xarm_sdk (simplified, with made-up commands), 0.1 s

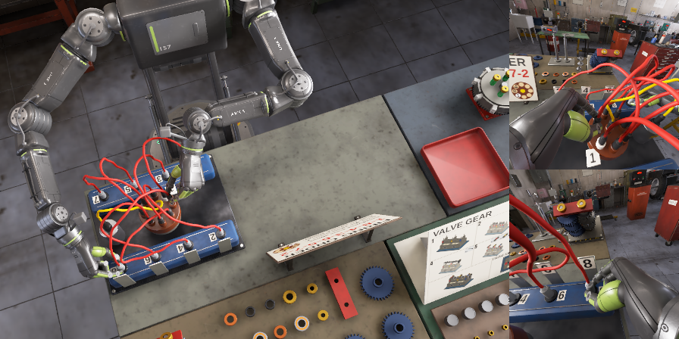R 641 -335 79, 18 69 -70, 97 -26 -1, 1, tips 20 38 123, 16 62 126, 7 45 62, -10 44 56, -23 42 51. L 516 -142 180, 13 -67 -73, -98 -19 0, 2, tips 15 -35 124, 16 -60 126, 7 -45 63, -10 -43 56, -22 -41 51. Base. Camera 1037 -58 1458, -38 12 -92, 29 96 0
right.set_servo_cartesian([641.1, -334.8, 79.0, -179.3, -45.2, 74.4])
right.set_gripper_position(9)
right.move_thumb(20.3, 37.7, 122.6)
right.move_index(16.5, 62.1, 125.8)
right.move_middle(6.7, 45.3, 62.2)
right.move_ring(-10.1, 43.8, 55.7)
right.move_little(-22.5, 42.4, 50.6)
left.set_servo_cartesian([515.7, -141.6, 179.8, 179.7, -43.3, -78.9])
left.set_gripper_position(16)
left.move_thumb(15.0, -35.5, 124.1)
left.move_index(15.5, -59.8, 125.9)
left.move_middle(6.6, -44.7, 62.8)
left.move_ring(-10.0, -43.0, 55.8)
left.move_little(-21.9, -41.5, 50.5)
base.move(0.0, 0.0, 0.0)

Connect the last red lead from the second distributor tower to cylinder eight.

right.set_servo_cartesian([632.1, -337.2, 59.2, -176.7, -43.8, 72.9])
right.set_gripper_position(0)
right.move_thumb(20.1, 67.6, 107.2)
right.move_index(22.7, 24.3, 105.9)
right.move_middle(6.7, 44.9, 61.9)
right.move_ring(-10.1, 43.9, 55.7)
right.move_little(-22.2, 42.4, 50.7)
left.set_servo_cartesian([518.5, -141.5, 178.5, 179.6, -43.2, -78.9])
left.set_gripper_position(0)
left.move_thumb(15.9, -47.1, 120.3)
left.move_index(17.4, -48.4, 122.2)
left.move_middle(6.6, -44.8, 62.8)
left.move_ring(-10.3, -42.4, 56.0)
left.move_little(-21.3, -41.0, 50.8)
base.move(-0.1, 0.1, 0.0)
